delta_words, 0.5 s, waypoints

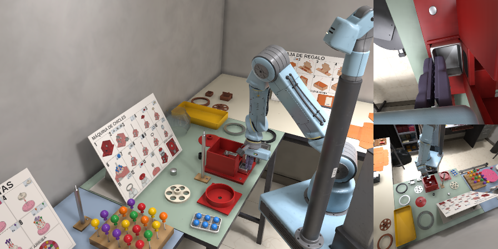R 261 879 1159, -13 97 -23, -87 0 48, 2. Base. Camera 918, 0 50 86, 100 0 0

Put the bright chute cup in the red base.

R down 2 tipaway 0 open 15 B500500500
